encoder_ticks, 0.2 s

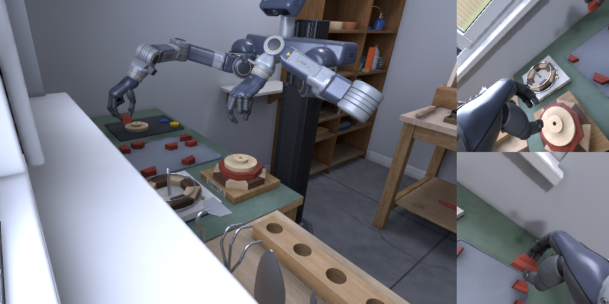R joints 30 102 -93 67 78 -64 43, 670 -170 185, 0 1 -100, 100 -3 0, 21, tips 15 28 124, 25 64 125, 7 65 125, -10 43 56, -22 42 51. L joints 59 94 -59 124 77 -97 61, 412 187 236, 0 1 -100, -100 0 0, 30, tips 15 -24 124, 24 -69 125, 7 -70 125, -10 -40 66, -22 -39 59. Torso joints 481. Base. Camera 995 888 533, -55 -72 -42, -80 60 4
2387,3213,992,2805,2935,1321,2543,21,15,28,124,25,64,125,7,65,125,-10,43,56,-22,42,51,2719,3117,1381,3458,2923,940,2739,30,15,-24,124,24,-69,125,7,-70,125,-10,-40,66,-22,-39,59,481,0,0,2048

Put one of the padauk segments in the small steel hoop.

2380,3215,990,2803,2934,1318,2546,6,20,68,105,21,42,116,5,45,116,-10,43,56,-21,42,52,2728,3110,1383,3455,2926,944,2729,30,15,-25,124,24,-70,125,7,-70,125,-10,-40,66,-21,-39,59,481,1,31,2067
